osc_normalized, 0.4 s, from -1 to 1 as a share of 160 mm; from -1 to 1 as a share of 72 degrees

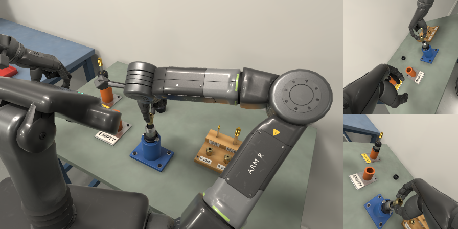R 430 -75 198, -1 -1 -100, 100 0 -1, 18, tips 15 31 124, 23 63 126, 6 64 125, -10 43 56, -22 42 51. L 441 208 250, 0 0 -100, -65 76 0, 32, tips 15 -23 125, 24 -71 126, 6 -70 125, -10 -40 66, -21 -39 59. Camera -98 -204 710, 72 8 -69, 13 -99 2

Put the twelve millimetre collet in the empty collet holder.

[-0.004, 0.001, -0.016, 0.000, 0.000, 0.000, 0.94, 0.000, 0.000, 0.000, 0.000, 0.000, 0.000, 0.000, 0.000, 0.000, 0.000, 0.000, 0.000, 0.000, 0.000, 0.000, -0.003, -0.003, 0.002, 0.000, 0.000, 0.000, 0.33, 0.000, 0.000, 0.000, 0.000, 0.000, 0.000, 0.000, 0.000, 0.000, 0.000, 0.000, 0.000, 0.000, 0.000, 0.000]
